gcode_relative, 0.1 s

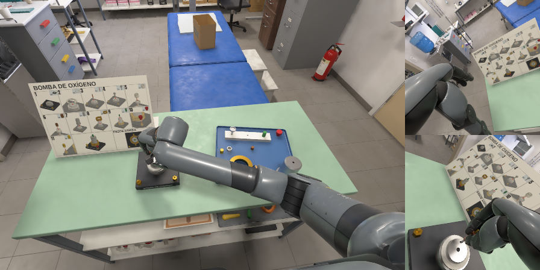R 540 119 106, 4 8 -100, 74 67 8, 0, tips 16 40 123, 24 56 125, 6 51 123, -13 42 58. L 358 422 456, -1 0 -100, -95 -30 1, 96, tips 17 13 122, 29 -106 123, 6 -107 125, -18 -107 121. Base. Head -8 50. Camera 126 -10 679, 63 -9 -77, -14 -99 0

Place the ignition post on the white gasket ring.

T1 G91 G1 X0.3 Y-0.7 Z-0.7
